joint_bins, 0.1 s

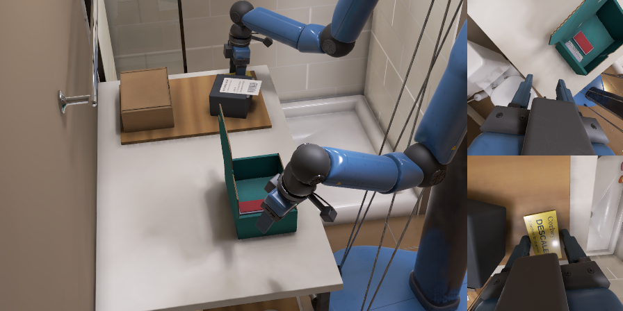R joints 52 12 82 4 -91 -48, 369 -561 877, 10 -1 -99, -8 -100 0, 66. L joints 11 12 108 24 -109 -59, 525 213 1032, 22 -35 -91, -86 -52 -1, 50. Torso joints 792. Base. Camera 867 1162 2057, -20 -74 -64, -96 29 -3

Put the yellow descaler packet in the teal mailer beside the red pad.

128 128 128 128 128 128 172 128 128 128 128 128 128 135 128 128 128 128
